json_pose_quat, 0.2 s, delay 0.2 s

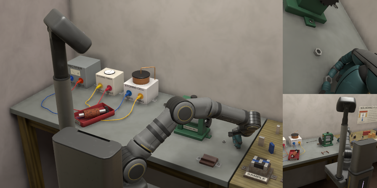R 530 -242 -3, 0 0 -100, 81 58 0, 4, tips 15 27 90, 15 49 91, 5 37 60. Base. Camera -874 -621 961, 76 46 -45, 51 -86 -1
{"arm": {"position": [0.530, -0.242, -0.003], "rotation": [0.002, -0.458, -0.889, 0.000], "gripper": 0.004, "thumb": [0.015, 0.027, 0.090], "index": [0.015, 0.049, 0.091], "middle": [0.005, 0.037, 0.060]}, "base": [0.000, 0.000, 0.000]}

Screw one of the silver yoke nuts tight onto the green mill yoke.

{"arm": {"position": [0.530, -0.239, 0.022], "rotation": [0.001, -0.452, -0.892, -0.002], "gripper": 0.001, "thumb": [0.015, 0.030, 0.089], "index": [0.016, 0.046, 0.090], "middle": [0.005, 0.037, 0.056]}}
